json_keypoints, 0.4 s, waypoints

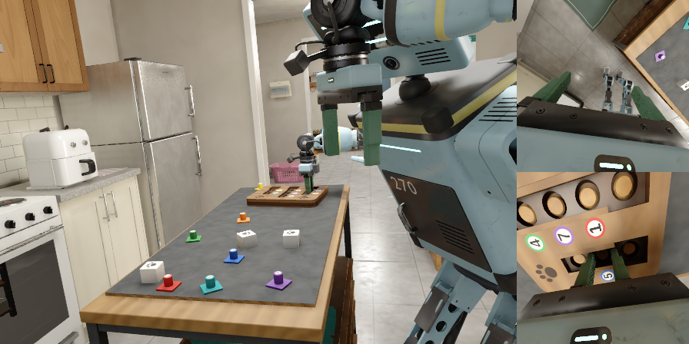R 114 -700 884, 0 0 -100, -63 -78 0, 29. L 421 264 1188, 0 0 -100, 0 -100 0, 110. Base. Camera 691 778 1275, -23 -96 -18, -96 25 -10
{"right": {"points": [113.0, -700.6, 1003.8, 128.9, -681.4, 883.9, 98.2, -719.4, 883.6]}, "left": {"points": [421.2, 263.7, 1307.9, 421.4, 198.7, 1187.9, 421.2, 328.7, 1187.9]}, "base": [0.0, 0.0, 0.000]}

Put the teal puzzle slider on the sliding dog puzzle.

{"right": {"points": [113.1, -700.4, 1012.3, 131.8, -677.8, 892.4, 95.4, -722.9, 892.3]}}
